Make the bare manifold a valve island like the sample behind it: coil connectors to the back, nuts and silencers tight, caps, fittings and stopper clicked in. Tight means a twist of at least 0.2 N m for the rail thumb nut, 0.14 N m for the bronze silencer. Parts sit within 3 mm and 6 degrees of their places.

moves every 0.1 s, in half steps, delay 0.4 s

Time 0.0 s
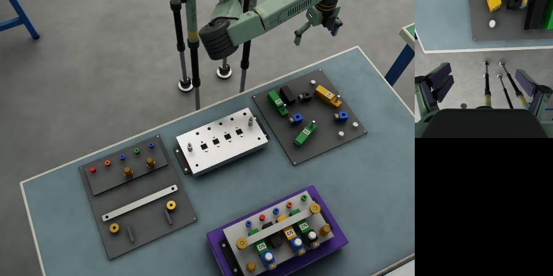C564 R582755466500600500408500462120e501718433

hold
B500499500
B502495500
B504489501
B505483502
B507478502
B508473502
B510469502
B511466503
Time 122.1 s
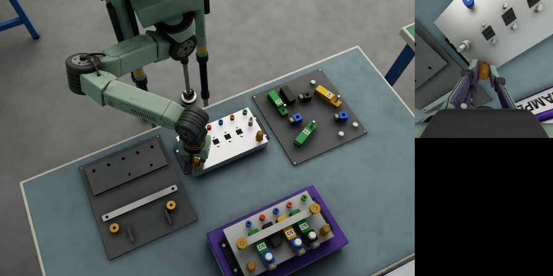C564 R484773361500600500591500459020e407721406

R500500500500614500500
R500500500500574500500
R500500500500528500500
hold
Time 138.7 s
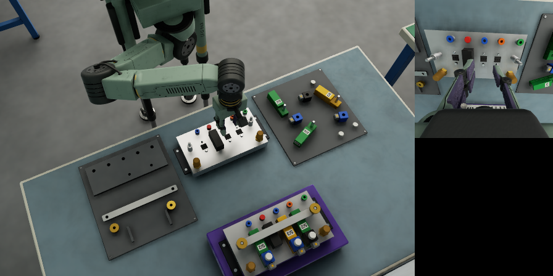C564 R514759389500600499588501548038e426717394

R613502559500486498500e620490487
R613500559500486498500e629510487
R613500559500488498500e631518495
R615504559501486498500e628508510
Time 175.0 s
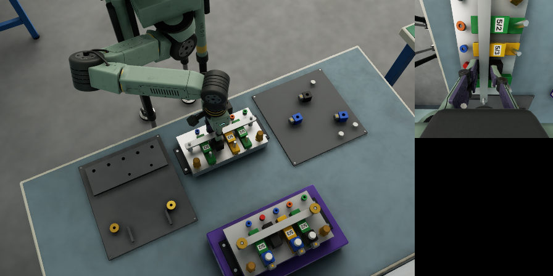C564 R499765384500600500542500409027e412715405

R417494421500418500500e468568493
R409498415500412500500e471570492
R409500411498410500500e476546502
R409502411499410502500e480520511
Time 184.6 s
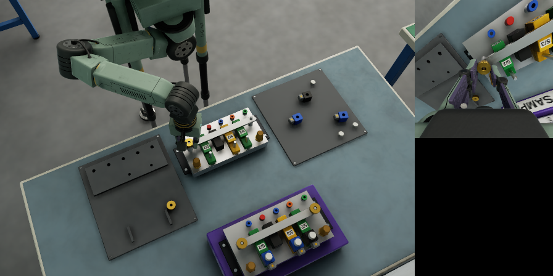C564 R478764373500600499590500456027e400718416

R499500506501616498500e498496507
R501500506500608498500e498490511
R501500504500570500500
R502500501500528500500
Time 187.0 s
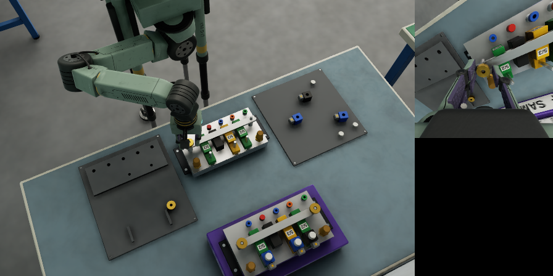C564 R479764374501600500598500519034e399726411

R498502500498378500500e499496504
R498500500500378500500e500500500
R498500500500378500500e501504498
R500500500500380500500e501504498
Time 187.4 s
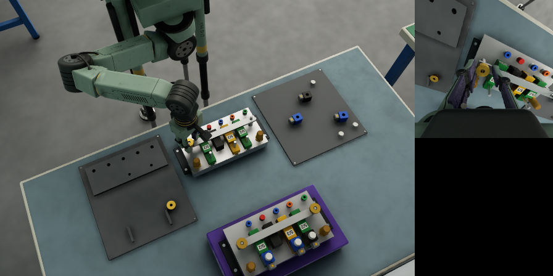C564 R479764374501600500547500588034e399726412

R500500500500380500500e502498500
R500500498498380500500e501492504
R500500498498382500500e500496502
R500500500500378500500e500500500
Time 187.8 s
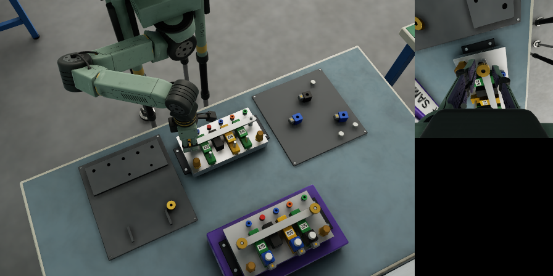C564 R479765374501600500460500592034e399727412

R500500500500378500500e501500498
R500500500498380500500e500504498
R500500500498378500500e502500500
R500500500500378502500e503516489
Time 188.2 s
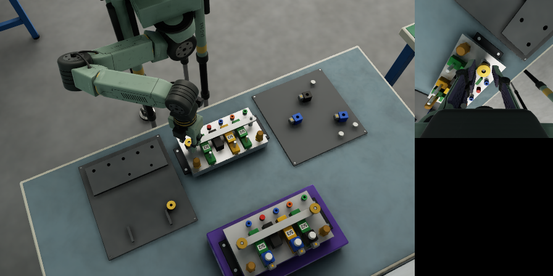C564 R479764374501600500404501526034e399726412

R500500498500388502466
R500502498500430500500
R500500500500472500500
hold
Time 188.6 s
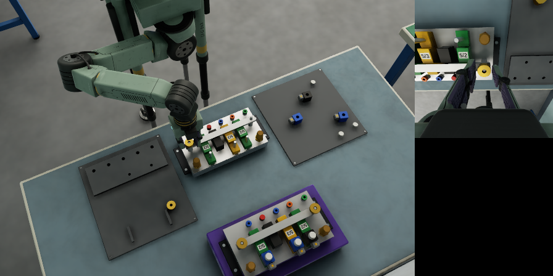C564 R478764374500600500426500433034e399728411

hold
hold
hold
hold
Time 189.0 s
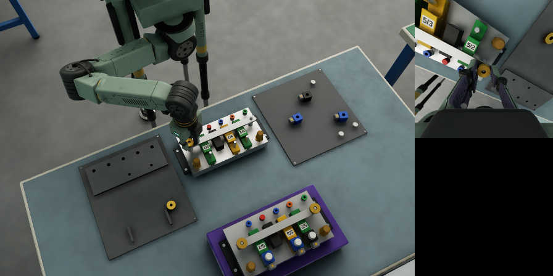C564 R478765374500600500442500418026e400732408

R500500502500550500500
R500500502500600500500e496448528
R500500502500620500500
R500500502500620500500
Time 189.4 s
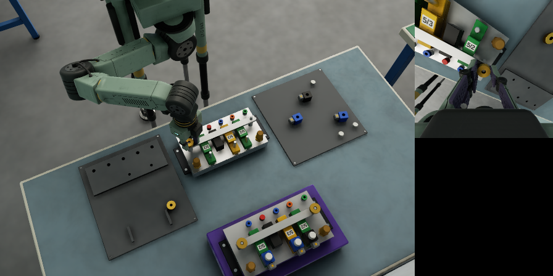C564 R478765374500600500442500419025e400732408

R500500502500622500500e503452528
R500500502500622500500e502470518
R500500502500622500500e501492504
R500500502502622500500e500504498
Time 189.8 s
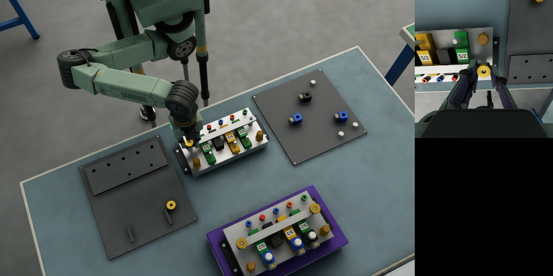C564 R478765374500600500401500484025e399721414

R500500502501620498500e500498502
R502500501500622500500e500496502
R502500501500620500500e499504496
R502500501500618500500e500502498
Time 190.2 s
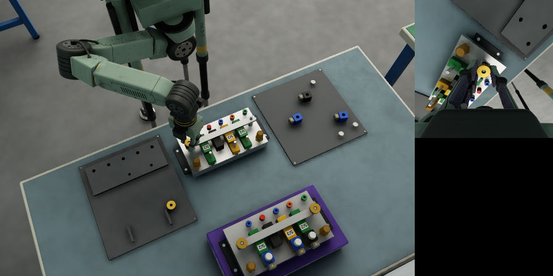C564 R478765374500600500426500567025e400718416

R502500501500622498500e500498502
R502500501500620498500e500504500
R502500501500620500500e500504498
R502500501502622500500e502496500
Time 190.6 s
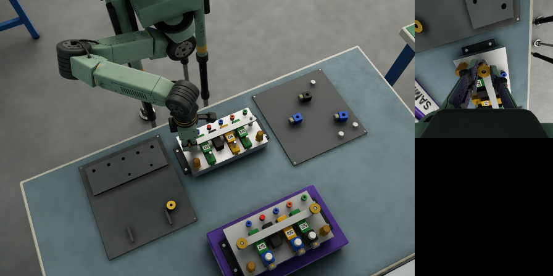C564 R478765374500600500505500600025e400718416

R502500501500622498500e500500500
R502500500500622498500e500504498
R502500500501622498500e500500500
R502500500502620500500e501500498
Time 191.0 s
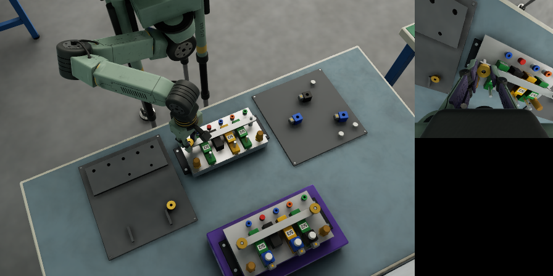C564 R479765374500600500587500550025e400718416

R502500500500620500500e499506496
R502500500500620498500e498502500
R500500500500622498500e499498502
R500500500500620498500e500504498
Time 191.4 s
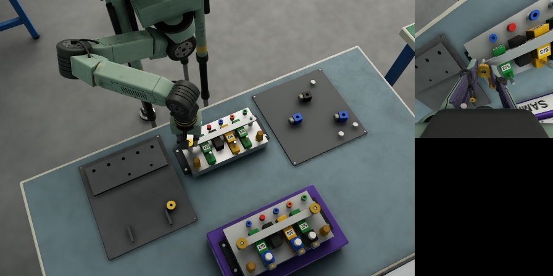C564 R479765374500600500593500464025e400717416

R500500500500620498500e498508499
R500500500500614498500e500500502
R500498500500570500500
hold
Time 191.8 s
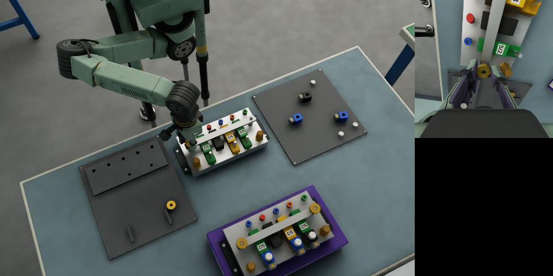C564 R479765374500600500541500409025e400718416

hold
hold
hold
hold
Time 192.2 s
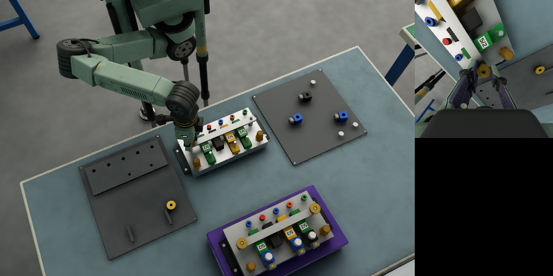C564 R479765374500600500488500401025e400717417

R500498502
hold
R500496502
hold
hold
R500496502500500500510
R500496502500500500509
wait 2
R500500500500474500500
R500502500500426500500e496542476
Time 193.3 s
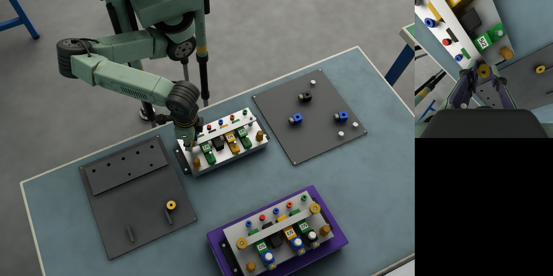C564 R479765374500600500488500401031e400717417

R502502500500392500500
R502502500500382500500e499538478
R500500500500382500500e499522488
R500498500498378500500e501506496
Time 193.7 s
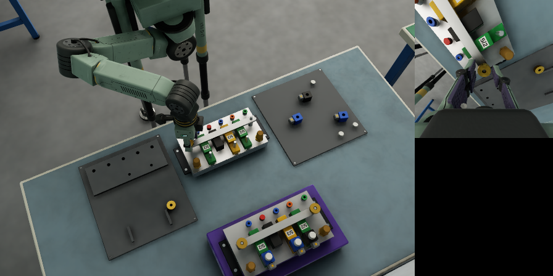C564 R479764374500600500513500401034e399720415

R500500500498378500500e500498502
R500500502500378500500e499498502
R500500502500382500500e499498502
R500500500500378500500e500502498
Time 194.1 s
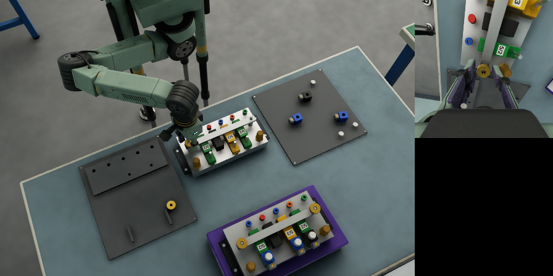C564 R479764374501600500578499437034e399726411

R498500500500380502500e501506496
R500500500500378500500e500498502
R500500500500380500500e501492504
R498500500498378500500e498502500
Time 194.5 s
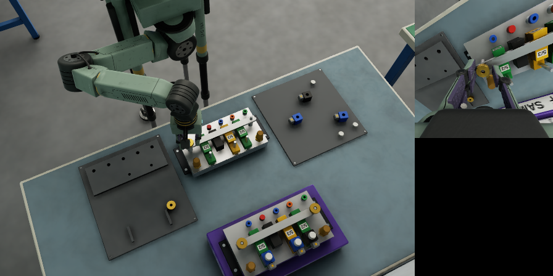C564 R479764374501600500598499521034e399726411

R500500500498378500500e498502500
R500502500500380500500e500500500
R498500500500380500500e500500500
R498500500500380500500e497496505
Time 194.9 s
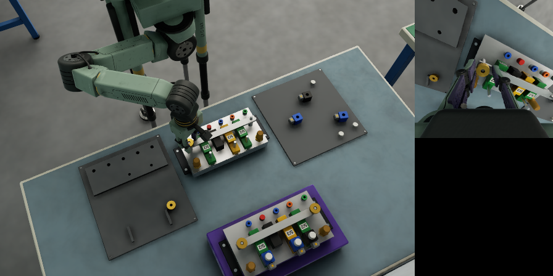C564 R479764374500600500545500589034e399726411

R500500500500380500500e501494504
R500500500500378500500e501504498
R500500498500378500500e501502498
R500500498498378500500e502498500
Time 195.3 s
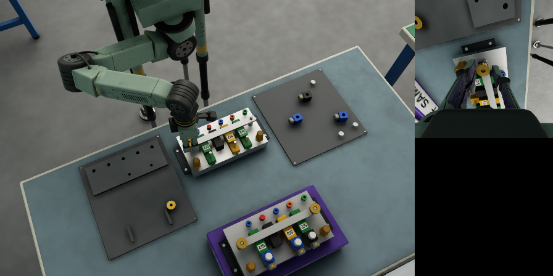C564 R479764374501600500459501591034e399726412

R500500500498380500500e501502498
R500500500500378500500e500496502
R500500500500378502500e502508493
R500500500498380500500
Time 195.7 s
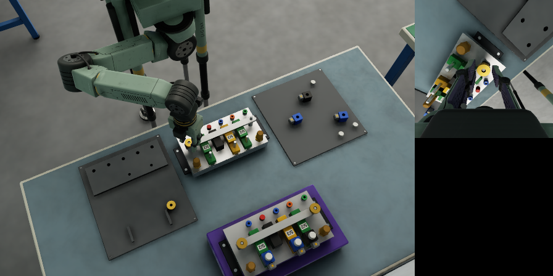C564 R478765374501600500403501526034e399726412

R502500500500406500466
R500500498500452500500
R500500500
hold
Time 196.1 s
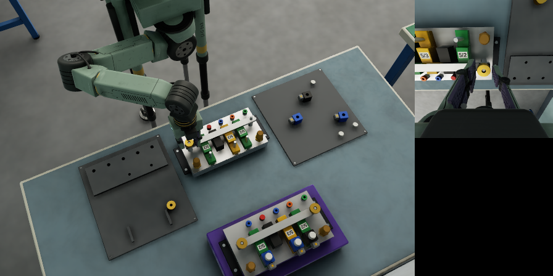C564 R478764374500600500419500441034e399730410

hold
hold
R500500502500500500500
hold
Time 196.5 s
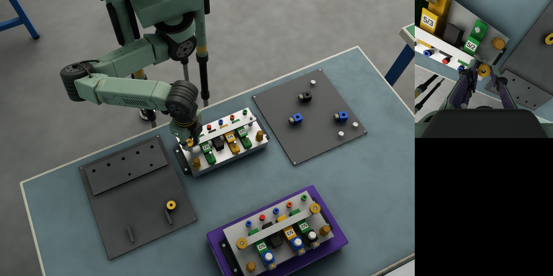C564 R478765374501600500442500418026e400733408

hold
R500500502500550500500e497470515
R500500502500600500500
R500500502502622500500
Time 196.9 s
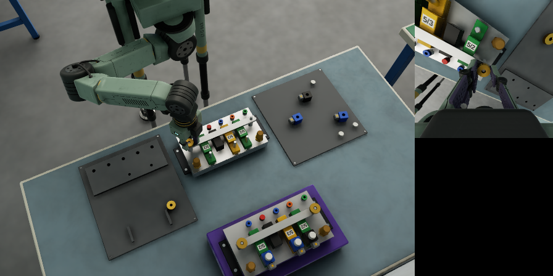C564 R478765374501600499443500418025e400733408

R500500502502622500500e502438534
R500500502500622500500
R500500502500622500500e503468520
R500500502500622500500e500498502
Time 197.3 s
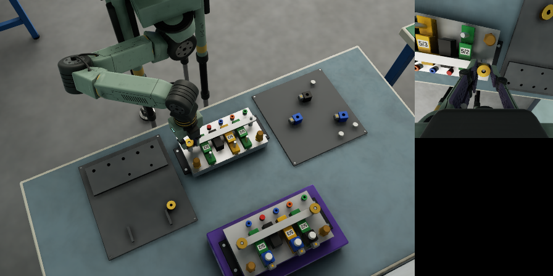C564 R478765374500600499407500462025e399725412

R500500502502620500500e498512492
R502500501502620500500e499504496
R502500501500620500500e500498500
R500500502500620500500e498506499
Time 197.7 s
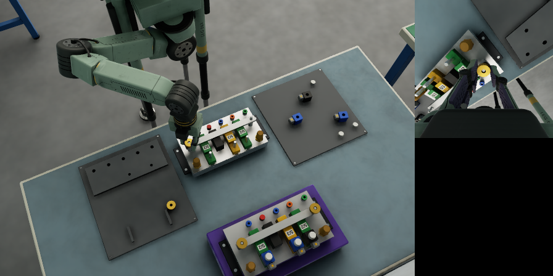C564 R478765374500600499418500558025e400718417

R500500502500620498500e498504500
R502500501500622498500e500498502
R502500501500618500500e500502498
R502500501500622500500e500494502
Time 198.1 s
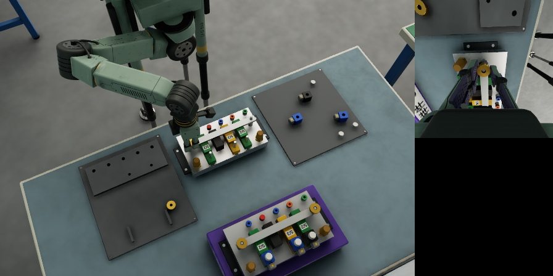C564 R479765374500600500482500598025e400718416

R502500501500622500500e500496502
R502500501500622500500e499506496
R502500501500620498500e499510494
R502500501500618498500e499494504
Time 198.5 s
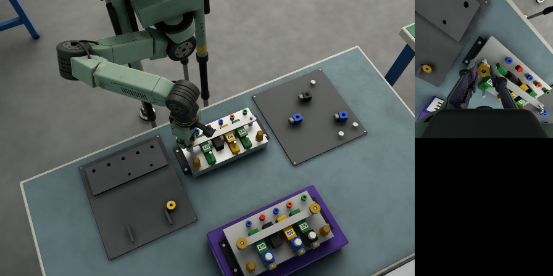C564 R479765374500600499565500576025e400718416

R502500501501620498500e501494504
R502500501501620498500e500500500
R502500501501622498500e500498502
R502500501501620498500e500504498
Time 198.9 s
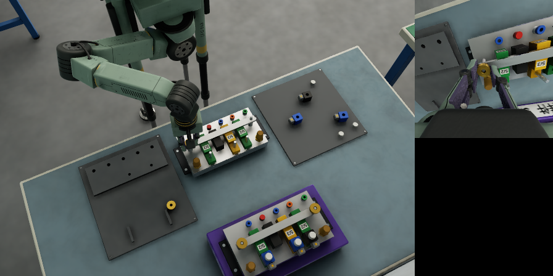C564 R479765374500600499599500486025e400718416

R502500501500620498500e496516493
R502500501500622498500e498502500
R502500501500610498500e499500502
R502500501500570498500
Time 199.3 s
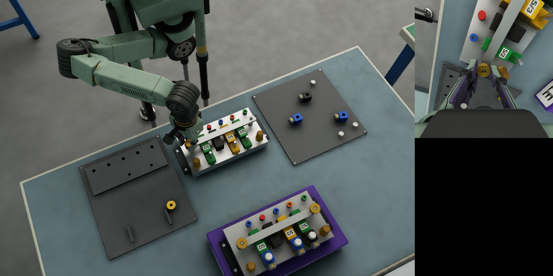C564 R478765374500600500561500421025e400717416

R502500501500528498500
hold
hold
R502500501500498498510
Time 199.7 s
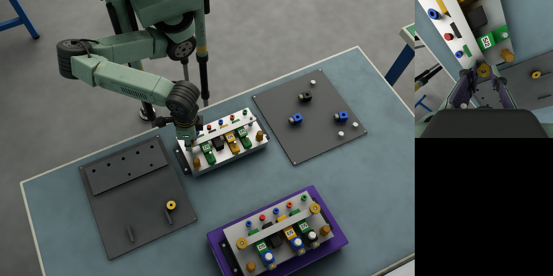C564 R478765374500600500490500400025e400717416

R502500501500498498509
hold
hold
R500500500500492500500e499510494
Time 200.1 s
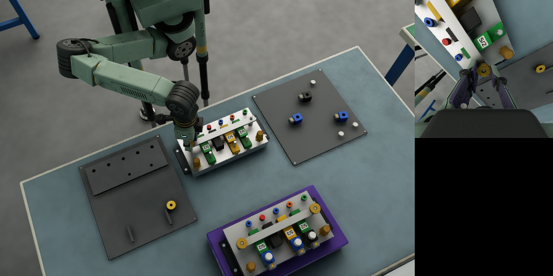C564 R478765374500600500488500401026e400717417

R500500500500450500500e498530482
R500500500500404500500
R500500500500382500500
R500500500500380502500e500526484
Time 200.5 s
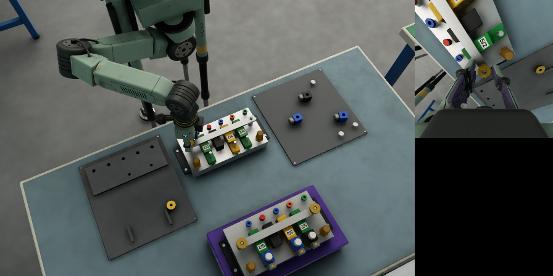C564 R479765374500600500490500400034e400718416

R502500500498378500500e503500497
R500500500498380500500e500496502
R500500500500380500500e500500500
R500500500500380500500e502500500
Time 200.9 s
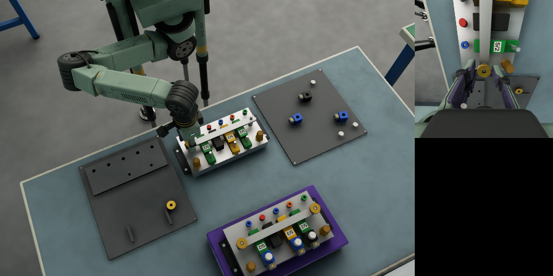C564 R479765374500600500571500430034e399727411

R500500502500380500500e498502500
R500500502498380500500e500500500
R500500500498380500500e501492504
R500500500500378500500e500504498
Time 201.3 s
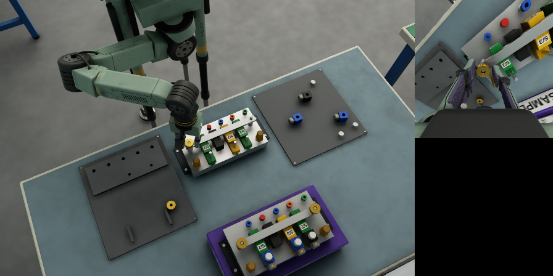C564 R479765374501600500600499500034e399726412

R498500500500378500500e500504498
R500500500500380500500e500496502
R498500500500378502500e502498500
R500500500500382500500e500500500
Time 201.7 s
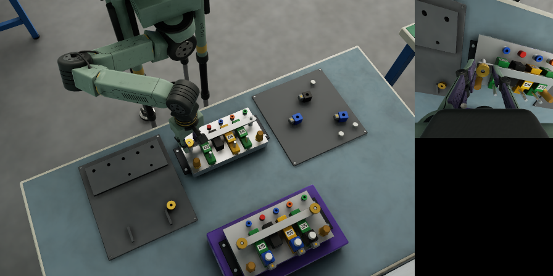C564 R479765374501600500562500578034e399726412

R500500500500380500500e498502500
R498500500498378500500e500506498
R500500500498380500500e499498502
R500500500500380500500e498490507
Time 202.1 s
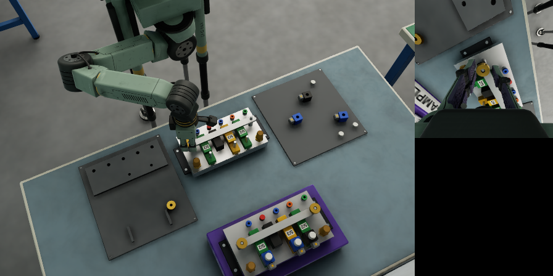C564 R479765374500600500480500598034e399726411

R500500500500378500500e498502500
R500500498500380500500e501502498
R500500498500378502500e502496500
R500500500499382502500e501502498
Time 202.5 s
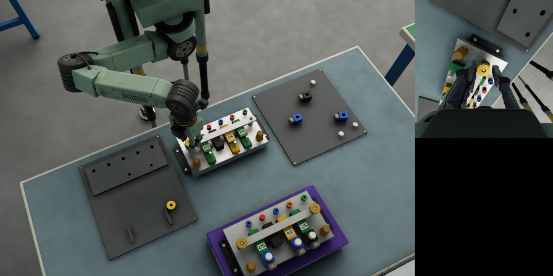C564 R479765374500600500410501544034e399726412

R500500500500380500500e503526485
R500500500500388500466
R501500498500428500500
R502502500500474500500
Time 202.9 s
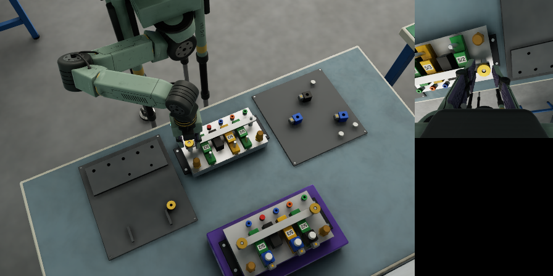C564 R479765374500600500409500458034e399726411

hold
hold
hold
hold
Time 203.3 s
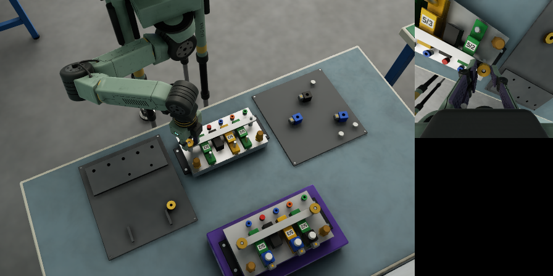C564 R478765374500600500443500418026e400733408

hold
R502500501500550500500
R502500501500600500500e498450525
R502500501500622500500
R502500501500622500500e500438535
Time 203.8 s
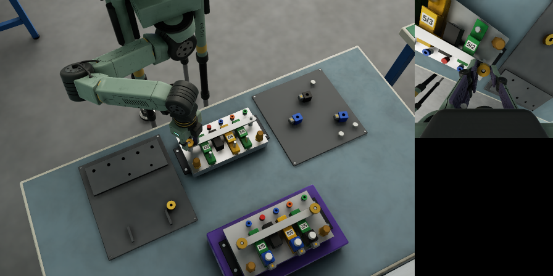C564 R478765374500600500444500417025e400733408

R502500501500622500500
R502500501500620498500e500470518
R502500501500622498500e499498502
R502500501500622498500e500500500
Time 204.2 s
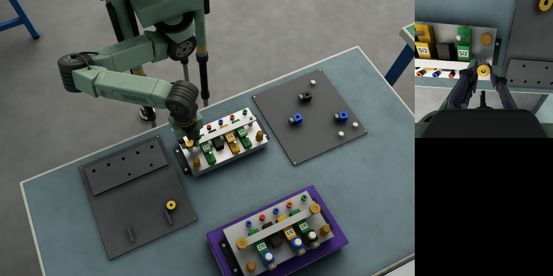C564 R478765374500600500404500472025e399722414

R502500501500624498500e500498502
R502500501500622498500e498504500
R502500501500622498500e498504500
R502500501500620498500e499498502
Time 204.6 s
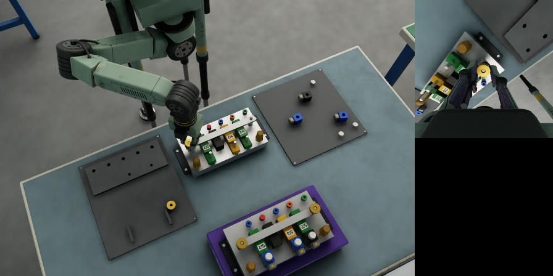C564 R478765374500600500418500557025e400718416

R502500501500620498500e500500500
R502500501500622500500e500504498
R502500501500622500500e500498502
R502500501500620500500e500498500
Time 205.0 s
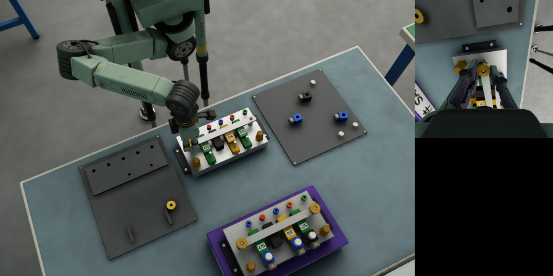C564 R479765374500600500493500600025e400718416

R502500501500622500500e499504496
R500500502500624498500e500500500
R500500502500622498500e499496504
R500500502502624500500e500502498
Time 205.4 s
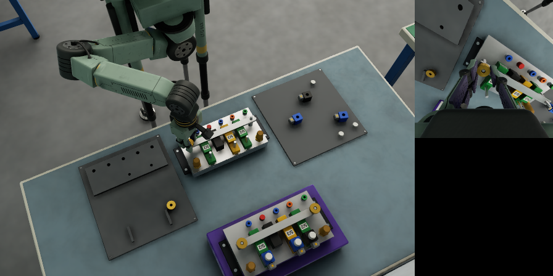C564 R479765374500600500572500569025e400718416

R500500502501620498500e500506498
R500500502501622498500e500500502
R500500502500622500500e500500500
R500500502500622500500e499504496
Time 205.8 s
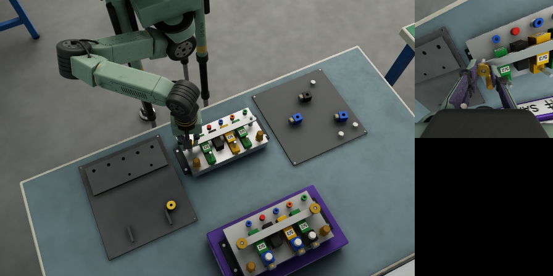C564 R479765374500600499599500486025e400718416

R500500502501622498500e499500502
R500500502501614498500e498504500
R500500502500572500500
R502500501500528500500e499504496
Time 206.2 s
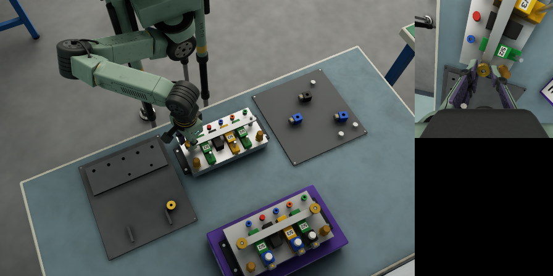C564 R479765374500600499542500409025e400718416

hold
hold
R502500501500500500510
R502500501500500500509
